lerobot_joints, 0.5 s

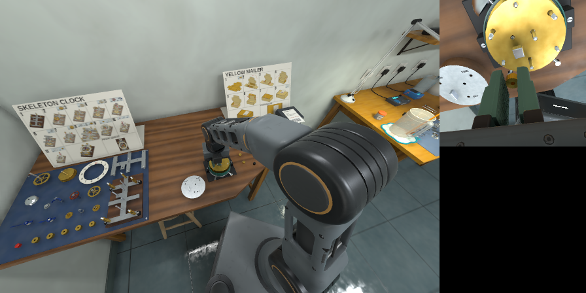R joints -48 15 113 0 51 -159, 329 303 110, 0 1 -100, 46 -89 -1, 14. Torso joints 473. Base. Head 17 52. Camera 11 189 643, 59 18 -79, 29 -96 0
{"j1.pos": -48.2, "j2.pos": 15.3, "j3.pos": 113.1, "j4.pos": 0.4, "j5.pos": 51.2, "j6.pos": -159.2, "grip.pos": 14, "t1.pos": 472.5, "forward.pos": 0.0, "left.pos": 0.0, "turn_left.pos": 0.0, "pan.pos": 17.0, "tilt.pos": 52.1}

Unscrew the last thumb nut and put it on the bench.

{"j1.pos": -33.0, "j2.pos": 13.0, "j3.pos": 122.4, "j4.pos": 0.0, "j5.pos": 44.1, "j6.pos": -120.9, "grip.pos": 0, "t1.pos": 472.5, "forward.pos": 0.0, "left.pos": 0.0, "turn_left.pos": 0.0, "pan.pos": 17.0, "tilt.pos": 52.1}
